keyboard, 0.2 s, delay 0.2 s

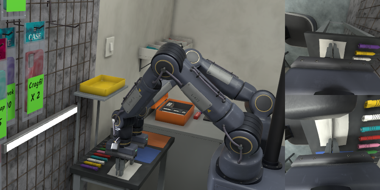R 21 699 1434, -2 100 -5, -94 0 33, 2. L -16 699 1330, 1 100 5, -94 -1 33, 2. Base. Camera 713, 3 28 96, 99 -10 0

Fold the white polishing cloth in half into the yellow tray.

R> d1 r15 s1 i1 j2 L> d2 r14 s1 i1 j2
